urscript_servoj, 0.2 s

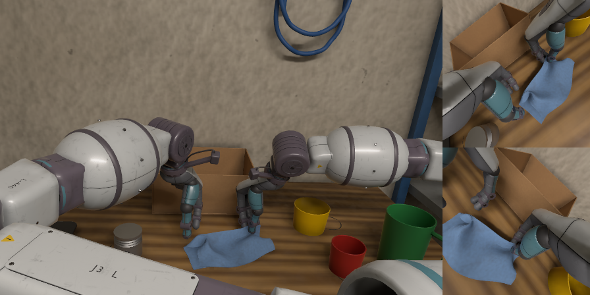R joints 127 11 -92 96 -112 73 -114, 707 232 913, -15 -2 -99, 91 40 -14, 0, tips 22 49 153, 30 70 156, 6 67 155. L joints -29 104 65 112 92 -67 26, 655 393 942, -28 -4 -96, -94 20 27, 51, tips 21 -23 153, 30 -93 154, 6 -94 155. Torso joints 331. Camera -117 418 1447, 93 -11 -35, -9 -99 7
servoj([2.2142, 0.1892, -1.6070, 1.6680, -1.9553, 1.2752, -1.9862]) # right
rq_move(255) # right
set_thumb([0.022, 0.049, 0.153]) # right
set_index([0.030, 0.070, 0.156]) # right
set_middle([0.006, 0.067, 0.155]) # right
servoj([-0.5027, 1.8152, 1.1266, 1.9562, 1.6108, -1.1723, 0.4558]) # left
rq_move(147) # left
set_thumb([0.021, -0.023, 0.153]) # left
set_index([0.030, -0.093, 0.154]) # left
set_middle([0.006, -0.094, 0.155]) # left
set_torso([0.331])

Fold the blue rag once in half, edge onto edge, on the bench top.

servoj([2.2446, 0.2041, -1.6112, 1.7379, -2.0347, 1.2760, -1.9300]) # right
rq_move(223) # right
set_thumb([0.022, 0.040, 0.153]) # right
set_index([0.030, 0.080, 0.156]) # right
set_middle([0.006, 0.076, 0.155]) # right
servoj([-0.4764, 1.7455, 1.1278, 2.0653, 1.4918, -1.1170, 0.5065]) # left
rq_move(141) # left
set_thumb([0.021, -0.021, 0.153]) # left
set_index([0.030, -0.095, 0.154]) # left
set_middle([0.006, -0.095, 0.154]) # left
